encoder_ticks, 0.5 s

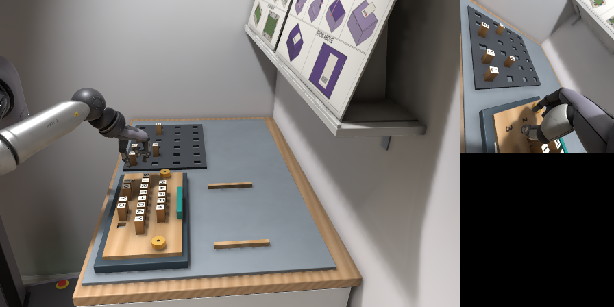R joints 148 94 40 136 -104 -64 27, 405 -217 95, 1 0 -100, 94 33 1, 16, tips 13 19 105, 13 59 105, 5 36 62, -8 34 55. Torso joints 750. Base. Camera 389 -1061 552, 26 84 -47, 96 -28 3
3732,3120,2498,3599,867,1321,2356,16,13,19,105,13,59,105,5,36,62,-8,34,55,750,0,0,2048

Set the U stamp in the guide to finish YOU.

3603,2700,2539,3486,1055,1629,2288,16,13,19,105,13,59,105,5,36,63,-8,34,55,750,0,0,2048
